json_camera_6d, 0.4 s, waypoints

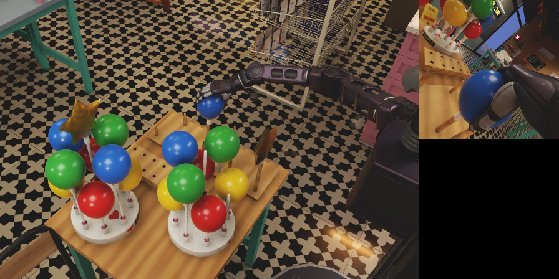R 5 -128 1486, -42 60 68, -89 -14 -43, 81, tips 13 -11 102, 18 95 100, 3 92 104, -11 90 102, -24 88 86. Base. Camera 1204, 4 -67 -74
{"arm": {"position": [0.005, -0.128, 1.486], "rotation": [0.162, 0.784, -0.599, -0.892, -0.143, -0.429], "gripper": 0.081, "thumb": [0.013, -0.011, 0.102], "index": [0.018, 0.095, 0.100], "middle": [0.003, 0.092, 0.104], "ring": [-0.011, 0.090, 0.102], "little": [-0.024, 0.088, 0.086]}, "base": [0.000, 0.000, 0.000]}

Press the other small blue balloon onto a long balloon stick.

{"arm": {"position": [0.007, -0.153, 1.459], "rotation": [0.162, 0.784, -0.599, -0.892, -0.143, -0.429], "gripper": 0.076, "thumb": [0.013, -0.002, 0.104], "index": [0.018, 0.093, 0.100], "middle": [0.003, 0.085, 0.105], "ring": [-0.011, 0.087, 0.103], "little": [-0.024, 0.088, 0.086]}, "base": [0.000, 0.000, 0.000]}
